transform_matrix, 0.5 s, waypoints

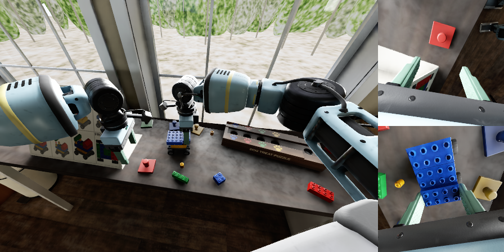R 595 -111 877, -1 0 -100, 97 -25 -1, 62. L 538 105 915, 0 1 -100, -97 26 0, 75. Base. Camera 204 -21 1292, 72 -18 -67, -25 -97 0
right matrix: 0.248 0.969 -0.012 0.595 0.969 -0.248 0.001 -0.111 -0.002 -0.012 -1.000 0.877; gripper: 0.062
left matrix: -0.256 -0.967 0.002 0.538 -0.967 0.256 0.007 0.105 -0.007 0.000 -1.000 0.915; gripper: 0.075
base: 0.000 0.000 0.000

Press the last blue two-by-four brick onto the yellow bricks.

right matrix: 0.248 0.969 -0.013 0.595 0.969 -0.248 -0.005 -0.110 -0.008 -0.011 -1.000 0.859; gripper: 0.052
